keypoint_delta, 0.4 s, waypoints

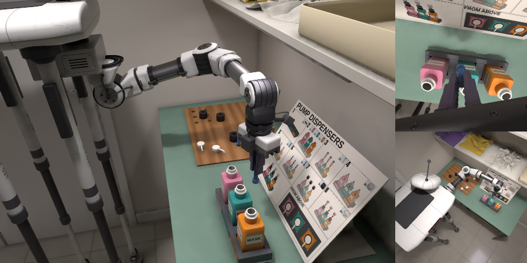R 129 514 642, -1 100 0, 53 1 -85, 11. Base. Camera 703, -3 52 86, 100 6 0

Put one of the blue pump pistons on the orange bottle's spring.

R474469404502501495498501503 B500500500
